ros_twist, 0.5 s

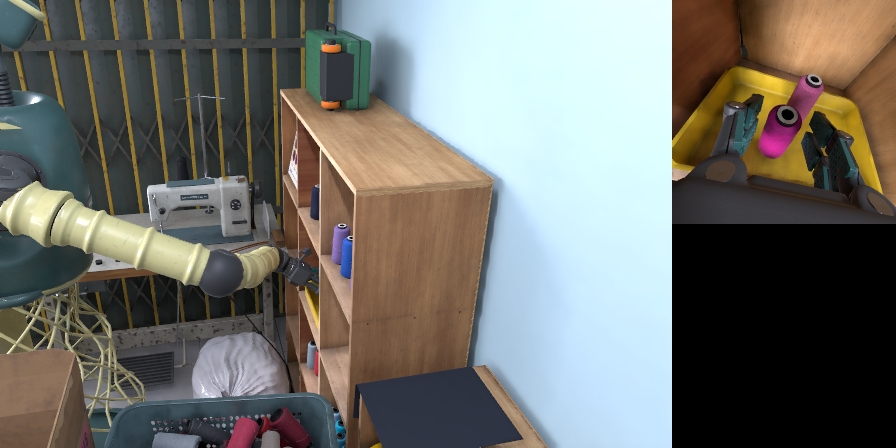R 882 152 105, 82 5 -56, 6 -100 0, 62. Base. Camera 614 -1480 1108, 16 89 -42, 99 -17 2

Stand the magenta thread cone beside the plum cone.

twist: {linear: {x: 0.009, y: 0.000, z: -0.007}, angular: {x: 0.00, y: 0.00, z: 0.00}}
gripper: {position: 0.062}
cmd_vel: {linear: {x: 0.000, y: 0.000}, angular: {z: 0.000}}
